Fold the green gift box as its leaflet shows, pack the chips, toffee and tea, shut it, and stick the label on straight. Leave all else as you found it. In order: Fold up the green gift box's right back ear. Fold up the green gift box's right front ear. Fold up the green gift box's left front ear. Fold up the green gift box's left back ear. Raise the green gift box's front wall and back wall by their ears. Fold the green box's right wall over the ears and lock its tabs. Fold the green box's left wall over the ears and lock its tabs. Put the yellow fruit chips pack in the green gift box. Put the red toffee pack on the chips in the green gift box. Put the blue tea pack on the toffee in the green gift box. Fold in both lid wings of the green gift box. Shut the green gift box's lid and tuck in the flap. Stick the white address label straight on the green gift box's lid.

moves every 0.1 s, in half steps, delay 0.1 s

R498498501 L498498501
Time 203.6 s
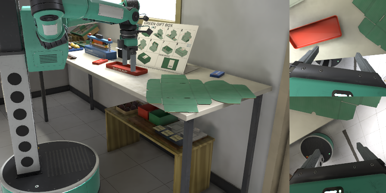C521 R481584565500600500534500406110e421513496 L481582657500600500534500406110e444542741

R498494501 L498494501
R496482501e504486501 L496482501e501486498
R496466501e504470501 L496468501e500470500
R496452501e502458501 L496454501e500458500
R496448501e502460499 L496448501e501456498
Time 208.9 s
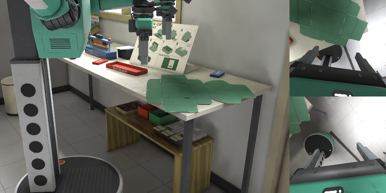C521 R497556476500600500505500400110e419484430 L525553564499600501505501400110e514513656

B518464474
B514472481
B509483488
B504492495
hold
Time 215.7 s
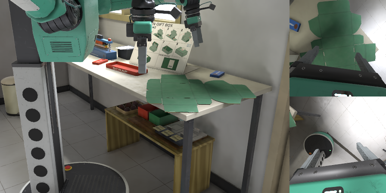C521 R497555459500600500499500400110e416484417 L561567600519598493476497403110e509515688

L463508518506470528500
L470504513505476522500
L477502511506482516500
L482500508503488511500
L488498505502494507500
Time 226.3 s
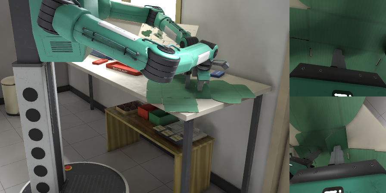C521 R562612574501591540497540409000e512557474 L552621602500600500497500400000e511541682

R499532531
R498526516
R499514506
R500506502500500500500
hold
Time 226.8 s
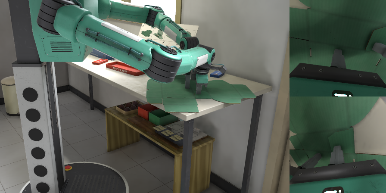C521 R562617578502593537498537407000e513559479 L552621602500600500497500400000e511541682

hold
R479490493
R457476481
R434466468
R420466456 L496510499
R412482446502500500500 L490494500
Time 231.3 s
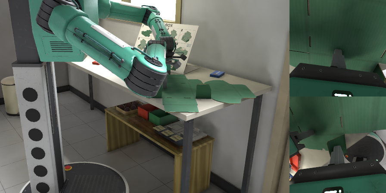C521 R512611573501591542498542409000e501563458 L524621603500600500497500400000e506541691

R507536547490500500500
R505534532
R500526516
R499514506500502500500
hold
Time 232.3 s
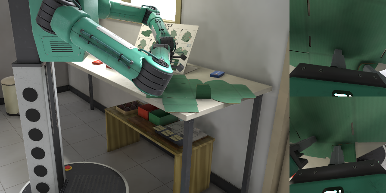C521 R520615578501593537497537407000e506563466 L524621603500600500497500400000e506541691

R546476499484500500500 L490468543
R519496523473500500500 L481478578
R501510539469500501500 L478490598
R494514542467500500500 L477498602e425482579
R491514537469500501500 L478500600e423478572
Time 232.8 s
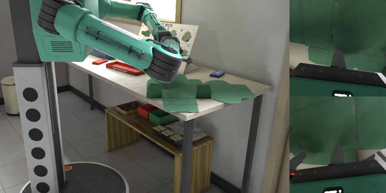C521 R526614583500599515497515401000e515557483 L520617623500600500497500400000e492536708

R492512531475500500500 L479500596e420478567
R493516521482500500500 L481498588
R493522511488500499500 L483502572
R497526503 L488510549
R498526500 L493520527
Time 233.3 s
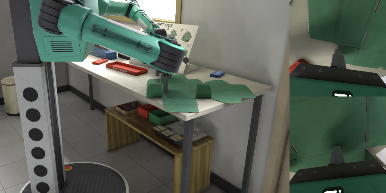C521 R525619589500600500497500400000e518557497 L516618644500600499497499400000e473533721

R499516498 L497526512
L500528502
L500518500
L500506498
hold
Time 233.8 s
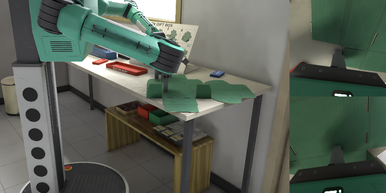C521 R525620589501600500497500400000e518557497 L516622645500600500497500400000e473534721

hold
L498504491
R496514499 L497502485
L498502483
L497502485
L498500489
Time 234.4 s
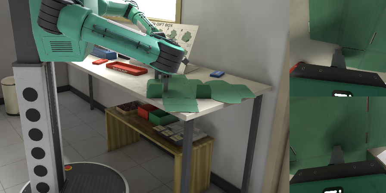C521 R525620589501600500497500400000e518557497 L516622644500600501497501400000e474535720

L498496491498500500500
L498490489492500500500
L498482489485500501500
L497472485475500500500
L499466479469500501500
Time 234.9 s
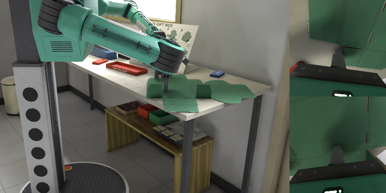C521 R525620589501600499497499400000e518557497 L516619643499600492497492400000e470534723

L499464471463500499500
L499462463461500501500
L498468450461500501500
L499476438465500500500e498498501
L498486432477500501500
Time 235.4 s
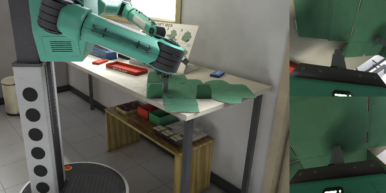C521 R525620588501600500497500400000e518557497 L515611634499592461498461408000e463532726

L497492427
L497506425
L498520432
L498532442506500499500
L497536454511500498500
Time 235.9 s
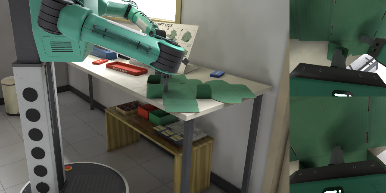C521 R525620588501600500497500400000e518557497 L515614616499591459498459409000e477537719

L497532468
L498526481
L498514491
L499506498
L499504498
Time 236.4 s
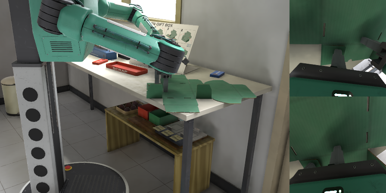C521 R525620588501600499497499400000e518557497 L515619612499592462497462408000e482540715

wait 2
L517492504
L537480515502500500500e509482496
L561470527e509474498
R498510500 L574466536506500499500
R504494499 L581476548513500499500
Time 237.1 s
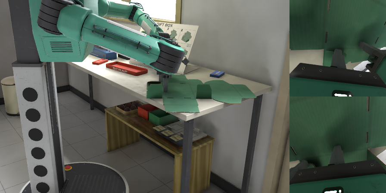C521 R525620588501600500497500400000e518557497 L524615616499593463498463407000e483536715

R519476498 L583492557519500498500
R554476497 L582504561525500500500
R585486496 L582506561527500498500
R600496495 L584508561527500498500e541484469
R594500494 L581510563527500498500
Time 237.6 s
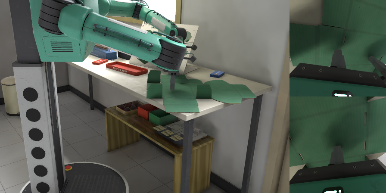C521 R539616588500600500497500400000e519553499 L546614632499598482497482402000e490533709

R571506495 L571506554523500497500
R548512497 L557508545521500499500
R523520499 L538514530515500499500
R507524498 L521520515509500498500
R499518498 L507526506
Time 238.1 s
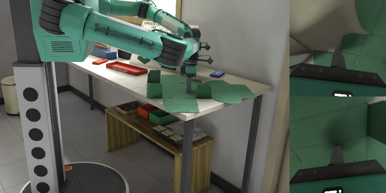C521 R553619588500600500497500400000e520553502 L562618644499600499497499400000e497532703

L501528502
L500520500
L500508498
hold
hold
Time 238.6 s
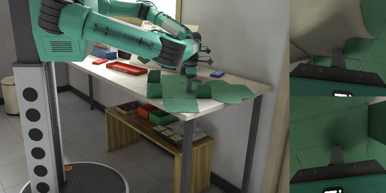C521 R553619588501600500497500400000e519553502 L562622644500600500497500400000e497534703

L500502492
R497516497 L499502485
L498502481
L498502483
L499500487
L500496492
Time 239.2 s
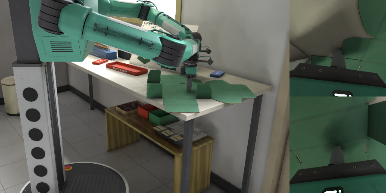C521 R553619588501600500497500400000e520553502 L562622642500600500497501400000e498534702

L500490492492500500500
L498482489485500501500
L499472487477500501500e481496520
L498466481469500501500e478498522
L499462471463500501500e476506521
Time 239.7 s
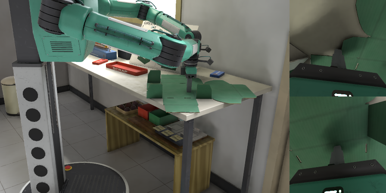C521 R553619588500600500497500400000e520553502 L562619642499599489497489401000e494534706

L497462460461502501500e479510518
L496468448461502499500
L497478437465500500500
L497486429479500501500
L497494427
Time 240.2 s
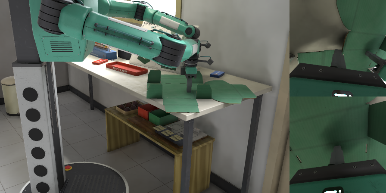C521 R553619588500600500497500400000e519553502 L562611631499591459498459409000e492537707

L497506425498500500500
L498520432e533510465
L497532444504500499500e536508461
L497536454510500500500
L498534467508500500500
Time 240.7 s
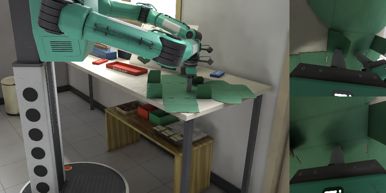C521 R553619588501600500497500400000e520553502 L562615614499592460497460408000e500539699

L500526482
L499514494
hold
hold
R486492497 L496492501503502505500
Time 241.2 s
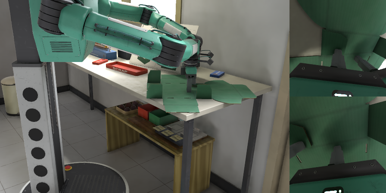C521 R553619588501600500497500400000e520553502 L562619611499593462498462407000e501541697

R476466496500498500540 L490478506506504510500
R465430493501498496540 L485462513511504513500
R456412487500498490540 L481450518515504516510
R449432480501498478524 L483448519516504520507
R451464472500500467500 L492454517515504522503
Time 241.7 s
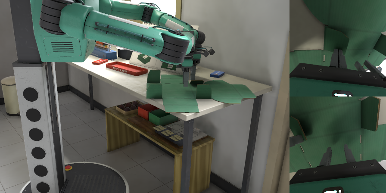C521 R546606586506600500498500400050e521546494 L559612614488595471498470405010e504535695

R454484470499500463500 L501466515515504524500e526478467
R454486470499500463500 L509474513513504524510e533484457
R453486472501500463500 L513480513513504524500e537490449
R454484470501500463500 L514482512515504524510
R454484470499500463500 L514482512515504524500
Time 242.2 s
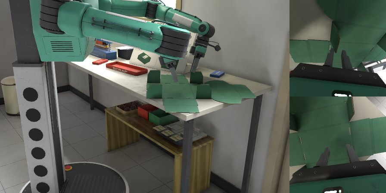C521 R533601579539592500498501400050e520542487 L561604618467593483500482402031e511531686

R454484470499500463500 L514480510513504524510
R451484472501502463500 L514480512513504524500
R451482472501502461500e509474523 L514482512513504522508
R451482472499500461500e516448545 L512492509514504520500
R453486474499500463500e518442560 L511504507510502517500
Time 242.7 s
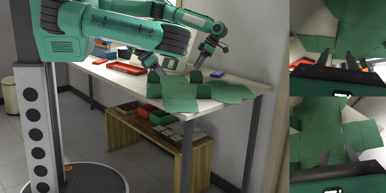C521 R521597571569573500498502400050e522536491 L565600621447585495499494400050e518531672

R460504478499500471500e513458565 L505524505505502512500
R469524482499500479500e507478563 L501540502503502505500
R484544490498502489500e504486559 L498548500
R493558496499502496500e503490556 L498546500
R497560497e501488554 L498540500
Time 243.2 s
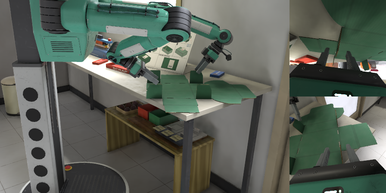C521 R514602567582557500498502400050e524530508 L567608622441581499498498400050e520537665

R494550499500500500460e499494545 L499530498500500498460
R496528499500500502460e498496524 L499516498500500498460
R499510498500500502460 L496506499500500500460
L496500499500500500473
hold
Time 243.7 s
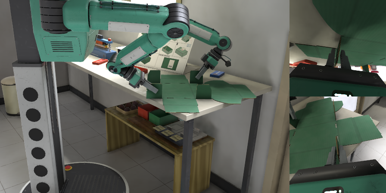C521 R514611567582557499498501400003e524529515 L567614623441581500498498400003e520539663

hold
hold
hold
R502500499505498505500 L497498497499498494500
R505498497507500512500 L494494499499498487500
R507496496511500521500 L490492498499500479500
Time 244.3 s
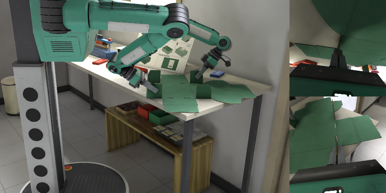C521 R514611566581559500498503400002e524528512 L566614623443582500498498400002e519538666

R510496494516500527500 L488492497500500473500
R510496494518502529500 L486492497499500471500
R512496493519504531500 L486492499497500468500
R514496493519506533500 L486492499497500468500e475474554
R514496493519506533500 L484492498500500467500
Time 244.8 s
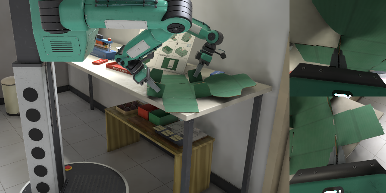C521 R516610565563577508494516402002e523520491 L564612623466594499498498400002e513531682

R514498493519508533500 L484494498500500467500
R514498493519510533500 L484494498498500467500
R514500493519512533500 L484496498498502467500
R514500495517512533500 L484496498499502469500
R514500495517512531500 L482498498499500469500
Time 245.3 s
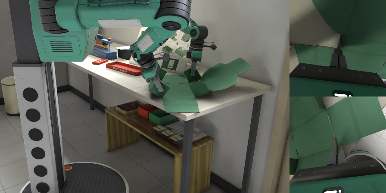C521 R519610563538591518480527406002e518517473 L561610623497600499498499400002e506527694

R514502495515514530500 L482498500499500469500e476490531
R514502495515516530500 L482500500499502469500
R514502495515516532500 L482500498499502469500
R514504495513518532500e489504477 L482502498499502469500
R512504495511518531500e492504482 L482502500499502469500
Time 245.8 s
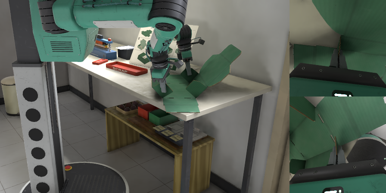C521 R522610562512595528461530413002e514516464 L557610623527596499498499400002e499526702

R514504495511520530500 L482504500499502469500
R512506495509520531500 L484506498499502469500
R509506496509520531500 L482506498499502469500
R509506496507522531500 L484506498499502471500
R509506496507522532500 L486508499499502471500
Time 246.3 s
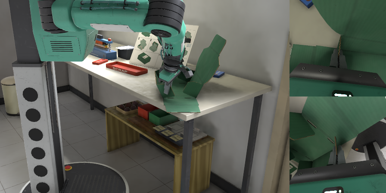C521 R524611561488592536441523423002e511522459 L553610623555584498498499400002e493532707

R509508496505522532500 L486508499500502473500e491528504
R507508498503520530500 L486508499500502475500e494524501
R507506498502518527500 L488508497499502477500e491528504
R504506499501516523500 L490508498499502479500e492530500
R504506499500514518500 L490508498499502479500
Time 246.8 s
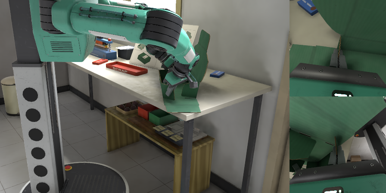C521 R526613559469585543426507433002e510531457 L550612623574567498497500400002e491540708

R502504500499510512500 L490510498499502479500
R502504500499506504500 L490508498498502481500
L492510498500502484500
hold
hold
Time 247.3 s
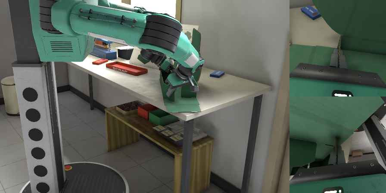C521 R526613559465582545423501437002e510532457 L549612623581559498497500400002e489543708

hold
R501502502500504500524
hold
hold
hold
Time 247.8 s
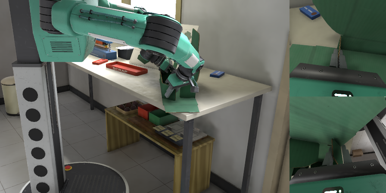C521 R527614560465582545422501438026e510533457 L549612622581559496496500400002e489543709

R498498500499500498500
R501496502499494494500
R505494505499488487500
R508490508499482479500
R509488513500478475500e511476515
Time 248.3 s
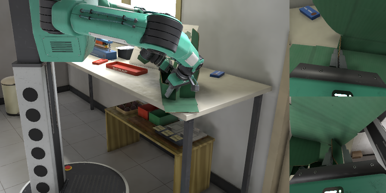C521 R527613560468584543425505434026e511531459 L549612622581559496496500400002e489543709

R513488513500474473500e513476522
R513488513500474473500
R513488513500474473500
R511488513499476471500
R509488514499476471500
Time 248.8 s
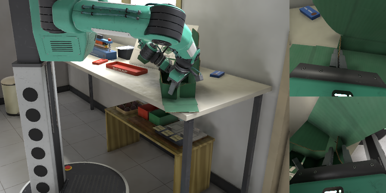C521 R531610564480591537446521418026e513525463 L549612622581559496496500400002e489543708

R503490515500474473500
R501492515500474473500
R499490514501474471500
R498490516500476473500
R496492517498476473500
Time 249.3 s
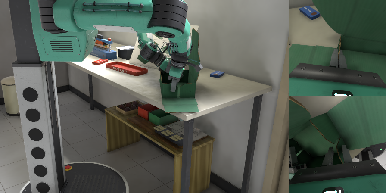C521 R532608567496594534474532409026e515520467 L549612622581559496496500400002e489543708

R498492518498476473500e508476518
R500490510502476474500
R514476483513484480500
R529464447523492491474
R532462419530498497500
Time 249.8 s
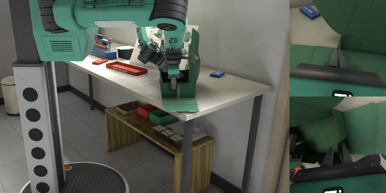C521 R534604568509592539498539408026e512517460 L549612622581559496496499400002e489543708

R524472407531498501500
R512484400530498503500 L499512504500498490500
R502494398528498505500 L499512504
R496500396526496504500 L499512506496498491500
R496502396524496504500 L498512508492498492500
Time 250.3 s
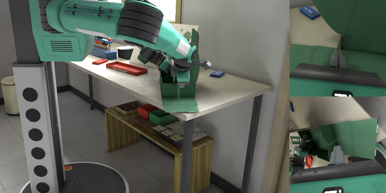C521 R538599543506578562499562422000e488527431 L548612622581558496495500400002e488543709

R496510398524496504500e412542440 L498512508488498491500
R494522406522496503500e428538458 L498512508488498491500
R496550433516496502500e458540479 L500512508490496491500
R497574462510498500500 L500512508490496491500
R497576487504498501500
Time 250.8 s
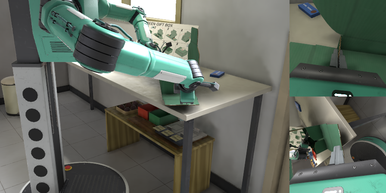C521 R537607520502565576499576435000e472538421 L548612623581558491496490401002e485543712

R499558498e500542508
R498530501
hold
R500498502
hold
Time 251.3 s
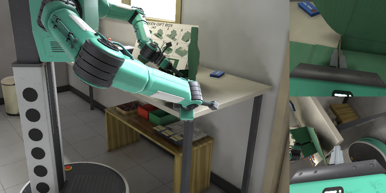C521 R537617519501564577499577436000e471544423 L548612623581558490496488401002e484543712

R500498508
R499498545
R501494582
R503470575499504496500 L499512504502498490500
R504446542500510492520 L500512502506498491500
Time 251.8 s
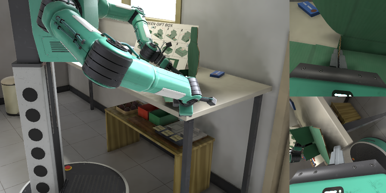C521 R538615531502565576499576435000e478544426 L548612623581558490496488401002e485543712

R504436528500514490500 L500510500511498490500
R502442535501514488528e512460501 L500510498513498489500e522516478
R507450547499516485500e525454508 L500512498511498490500
R507458555499518485520 L500512498509500490500
R506470553499516485500
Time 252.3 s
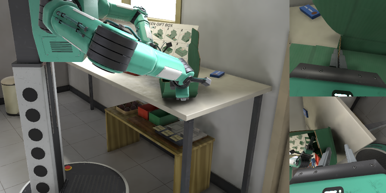C521 R539601541520563575499576435060e482533427 L548612622581559496496499400002e489543709

R504484544499514487500e536472523
R500492541500512490500 L500512502502498490500
R501494539500512490500
R502496550499516485500
R505498565500522482500
